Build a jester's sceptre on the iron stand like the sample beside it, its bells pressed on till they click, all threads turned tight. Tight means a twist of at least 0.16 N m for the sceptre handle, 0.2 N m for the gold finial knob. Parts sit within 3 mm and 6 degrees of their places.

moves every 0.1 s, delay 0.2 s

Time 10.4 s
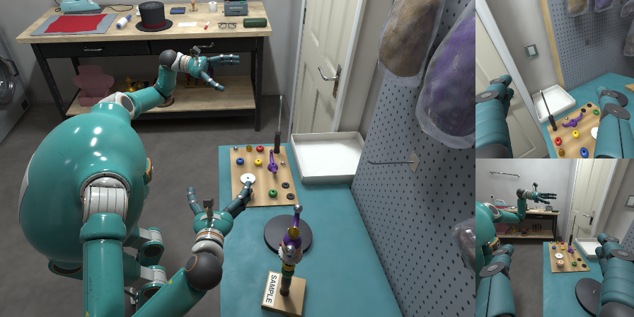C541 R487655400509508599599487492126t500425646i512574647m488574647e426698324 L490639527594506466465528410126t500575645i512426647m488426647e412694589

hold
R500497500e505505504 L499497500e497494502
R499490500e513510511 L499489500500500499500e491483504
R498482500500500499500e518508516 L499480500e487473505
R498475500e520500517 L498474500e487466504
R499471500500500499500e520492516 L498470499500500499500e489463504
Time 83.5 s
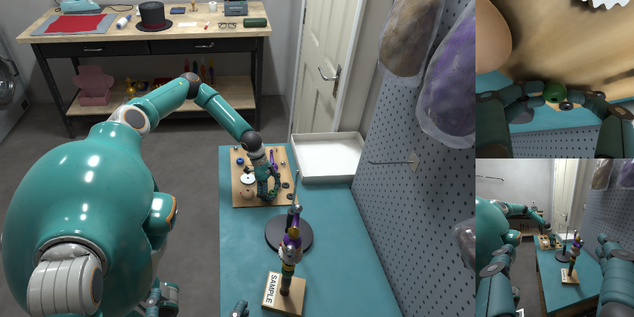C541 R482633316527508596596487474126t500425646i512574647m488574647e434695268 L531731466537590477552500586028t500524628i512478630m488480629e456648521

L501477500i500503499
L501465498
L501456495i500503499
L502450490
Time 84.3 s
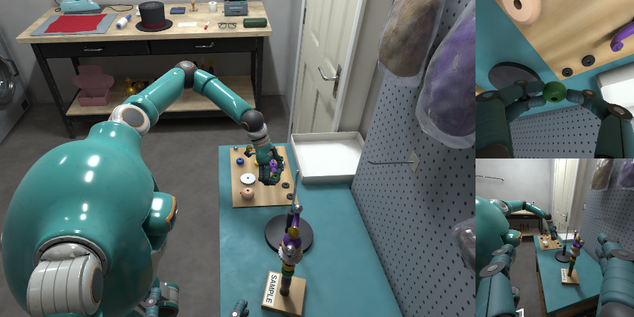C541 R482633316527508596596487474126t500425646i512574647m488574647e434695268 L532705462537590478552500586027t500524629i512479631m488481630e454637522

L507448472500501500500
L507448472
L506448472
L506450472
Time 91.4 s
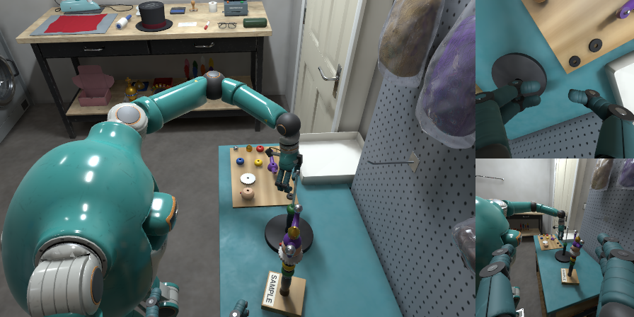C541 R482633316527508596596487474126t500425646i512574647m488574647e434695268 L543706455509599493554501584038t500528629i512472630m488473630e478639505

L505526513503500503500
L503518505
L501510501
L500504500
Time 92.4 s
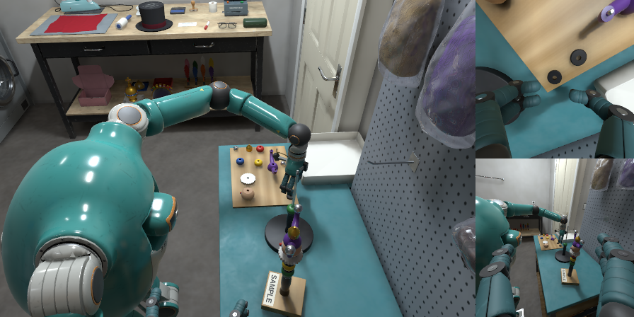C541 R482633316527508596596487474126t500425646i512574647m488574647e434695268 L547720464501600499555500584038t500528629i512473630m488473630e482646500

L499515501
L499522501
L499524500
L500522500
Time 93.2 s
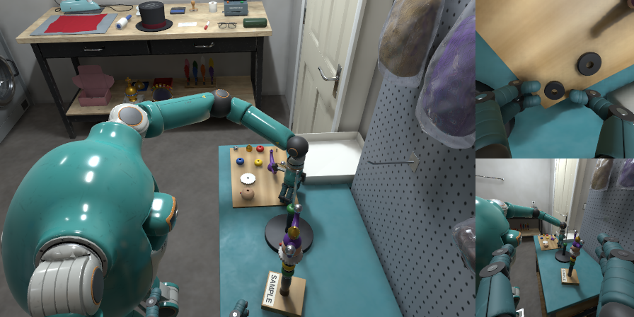C541 R482633316527508596596487474126t500425646i512574647m488574647e434695268 L547733465501600499555500584038t500528629i512473630m488473630e483652499

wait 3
Lm500500501
Lt500495501i500504501m500504501
L500502501t500495500
L500502501i500505500m500505500
Lt500497500i500505500m500505500
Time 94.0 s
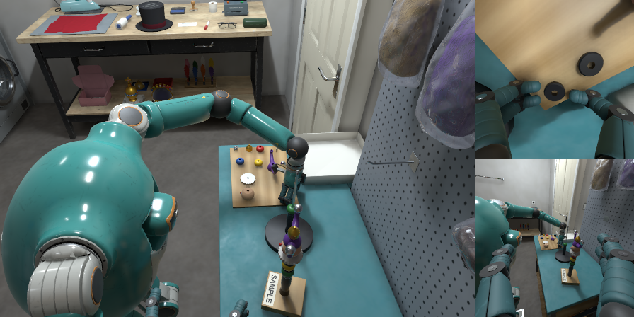C541 R482633316527508596596487474126t500425646i512574647m488574647e434695268 L547733464501600499555500584037t500528629i512474630m488473630e483653498

Li500505500m500505500
L500501502t500498500i500505500m500505500
L500501501t500498500i500505500m500505500
Lt500497500i500505500m500505500
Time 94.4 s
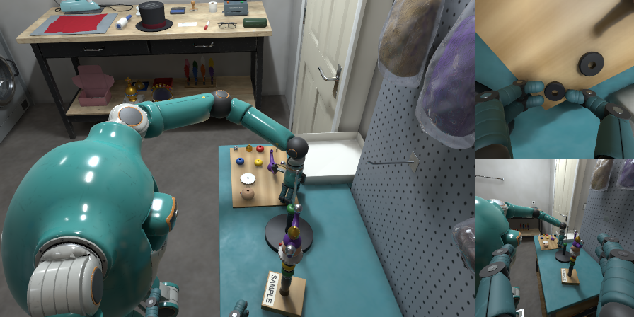C541 R482633316527508596596487474126t500425646i512574647m488574647e434695268 L547733464501600499555500584028t500523629i512478630m488478630e483653498

Lt500502500i500499500m500505500
L500502501i500499500m500505500
Lt500499499i500501499m500500499
Lt500496499i500503499m500500499
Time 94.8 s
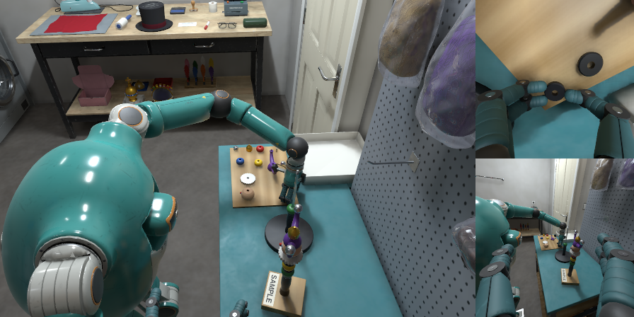C541 R482633316527508596596487474126t500425646i512574647m488574647e434695268 L547733465501600499555500584023t500522630i512481631m488483631e483653498

hold
Li500503500m500501500
Lm500502500
hold
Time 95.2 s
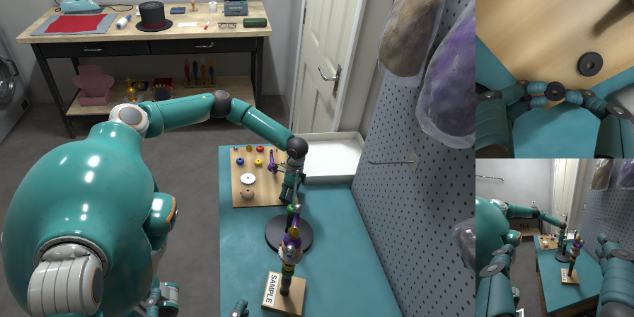C541 R482633316527508596596487474126t500425646i512574647m488574647e434695268 L547733465501600499555500584022t500522629i512481630m488483630e483653498

hold
L500499500
L500495500
L500484500
L500473500
L499461497
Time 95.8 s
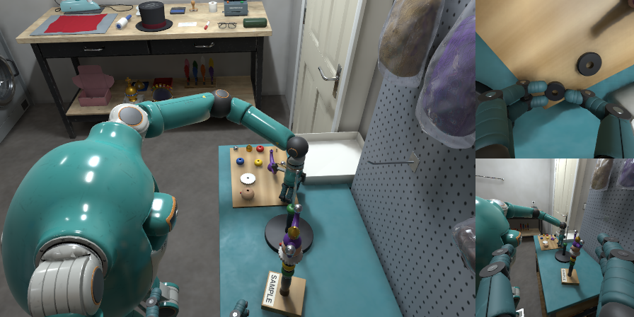C541 R482633316527508596596487474126t500425646i512574647m488574647e434695268 L547732465501600499555500584022t500522629i512481631m488484630e483653499

L499454494
L499449489
L497448484
L497447479
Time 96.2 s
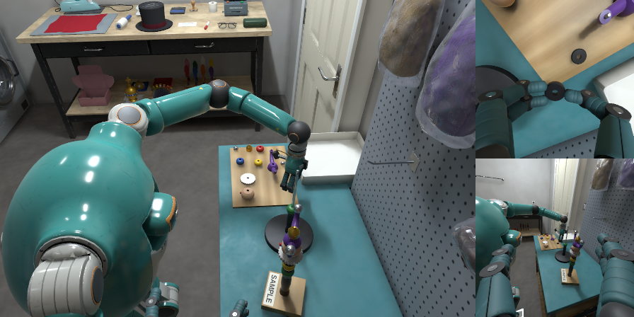C541 R482633316527508596596487474126t500425646i512574647m488574647e434695268 L547714463501600499555500584022t500522629i512482631m488484630e482645501

L497448476
L497448475
L496447475
L496448476500499501500
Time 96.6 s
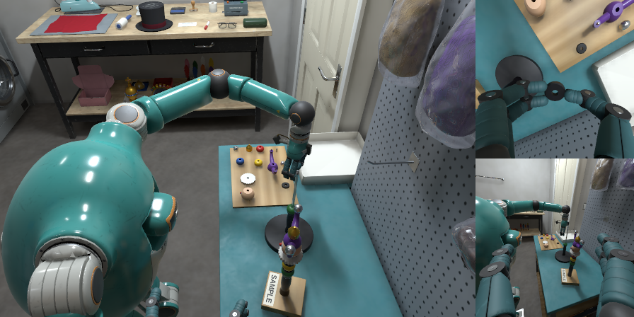C541 R482633316527508596596487474126t500425646i512574647m488574647e434695268 L545691454501600499555500584022t500522629i512482631m488484630e484635499

L497448476
L497449476e506472482
L497450475e506473480
L496457475e505476480
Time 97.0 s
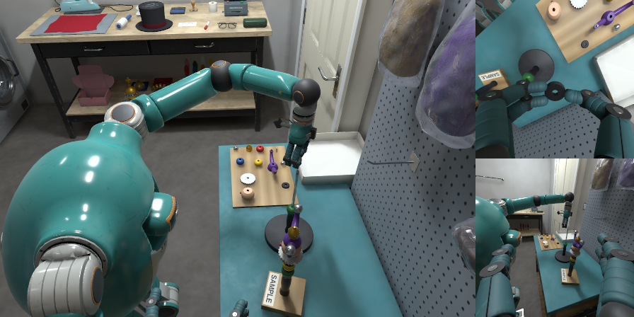C541 R482633316527508596596487474126t500425646i512574647m488574647e434695268 L543668443501600499554500584022t500522629i512482631m488484630e487625493

L496468475e504476480
L497478476e503481482
L498489478
L498496481
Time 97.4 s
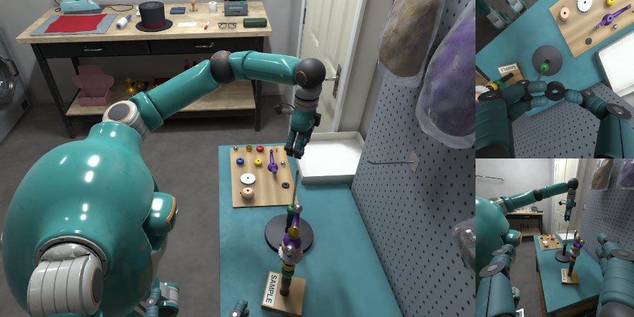C541 R482633316527508596596487474126t500425646i512574647m488574647e434695268 L541651433501600500554500584022t500522629i512482631m488484630e489613484

L498500484
L499503490
L499506494
L500508497
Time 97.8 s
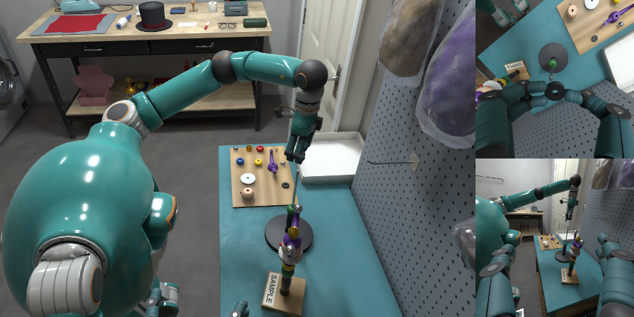C541 R482633316527508596596487474126t500425646i512574647m488574647e434695268 L540649425500600500554500584022t500522629i512482631m488484630e491611479

L500508499499499500500
L500506500
hold
hold
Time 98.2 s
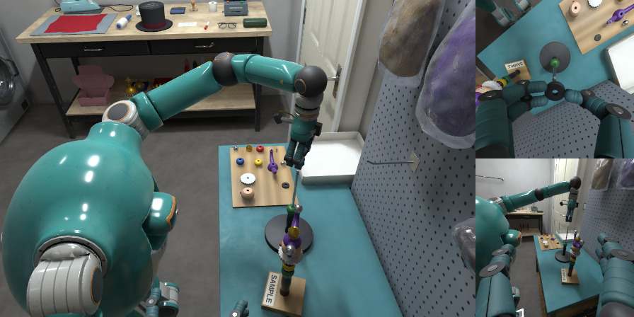C541 R482633316527508596596487474126t500425646i512574647m488574647e434695268 L540652424500600499553501585022t500522629i512482631m488484630e491612478

L500500500
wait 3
L500504500
L500508500
L500513499
L500515498
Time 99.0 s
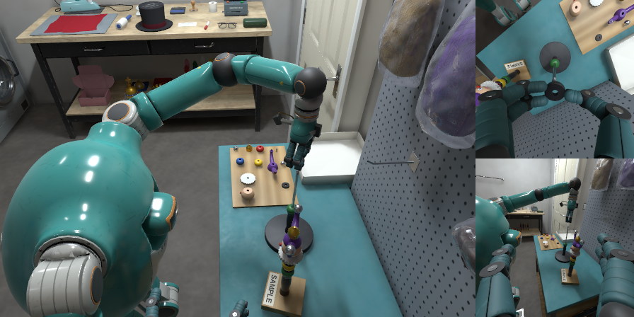C541 R482633316527508596596487474126t500425646i512574647m488574647e434695268 L540654424500600499553501585022t500522629i512482631m488484630e491613479

L500513499
L500508499
hold
Lt500498500i500503498
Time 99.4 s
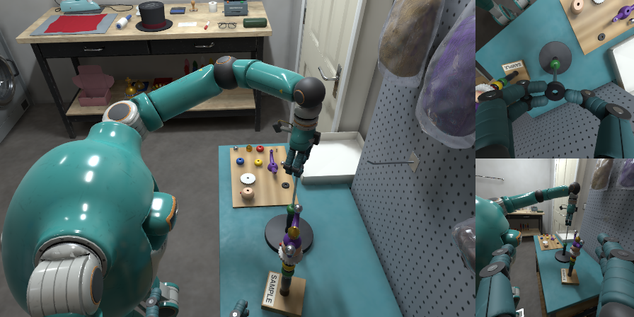C541 R482633316527508596596487474126t500425646i512574647m488574647e434695268 L540659423500600499553501585022t500522629i512482631m488484630e492615480

hold
hold
L500501500
L500503500
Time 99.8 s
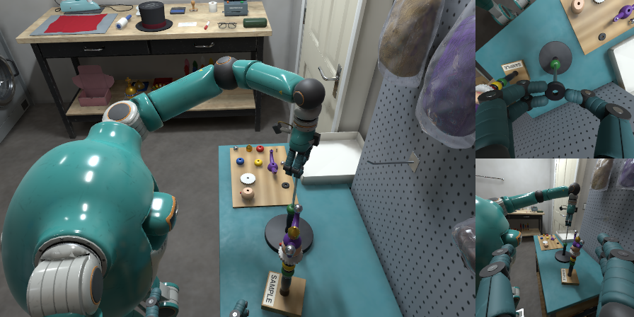C541 R482633316527508596596487474126t500425646i512574647m488574647e434695268 L540660423500600499553501585022t500522630i512482630m488484630e492616480

L500504501
L500505501t500497498i500503500m500502499
L500505500
L500504500
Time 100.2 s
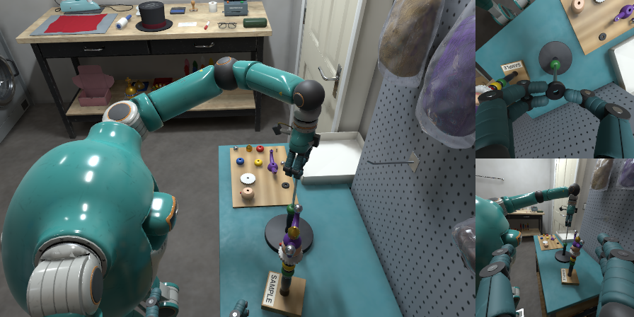C541 R482633316527508596596487474126t500425646i512574647m488574647e434695268 L540661423500600499553501585021t500522630i512483630m488484630e492616480

L500504500t500497499
L500505500
hold
L501502500
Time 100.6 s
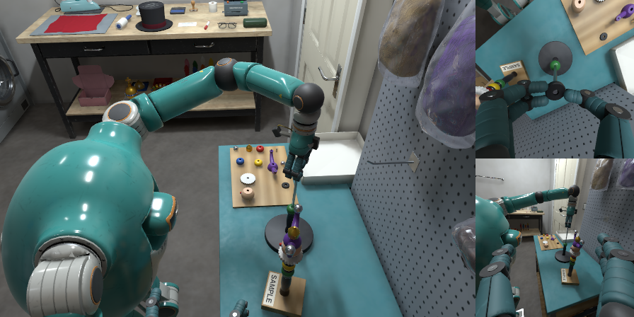C541 R482633316527508596596487474126t500425646i512574647m488574647e434695268 L540663423500600499553501585021t500521630i512483630m488484630e492617480

hold
hold
hold
L500501501499500497500
L500502501497500494500
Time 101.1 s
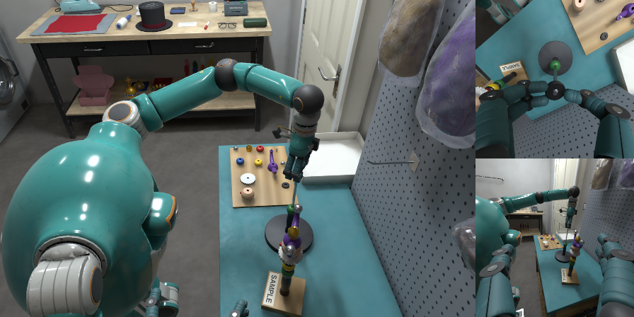C541 R482633316527508596596487474126t500425646i512574647m488574647e434695268 L540663423501600499553501585020t500521630i512483631m488484630e492617480

L500504501494500490500
L500507501491500486500
L500512501490500483500
L500518501490500483500
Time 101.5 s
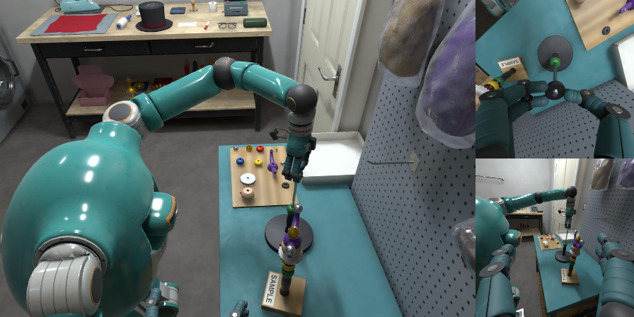C541 R482633316527508596596487474126t500425646i512574647m488574647e434695268 L540664423509599494553500585020t500521630i512483630m488484630e490618485

L500526500492500488500
L500532500495500493500
L500537500497500497500
L500537499499500499500
